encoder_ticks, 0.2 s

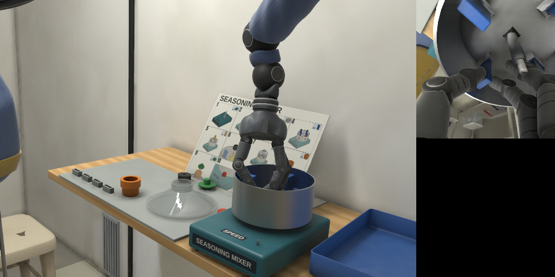R joints 112 44 -138 107 -71 19 -150, 627 -405 154, -32 -9 -94, 40 -92 -5, 16, tips 0 -11 176, 15 39 178, -15 16 179. Torso joints 844. Base. Camera -327 -744 523, 87 43 -25, 46 -89 5
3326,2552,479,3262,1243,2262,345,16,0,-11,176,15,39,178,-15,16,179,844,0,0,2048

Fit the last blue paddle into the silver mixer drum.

3326,2553,479,3262,1243,2261,345,1,0,-9,174,15,39,178,-15,12,177,844,0,0,2048
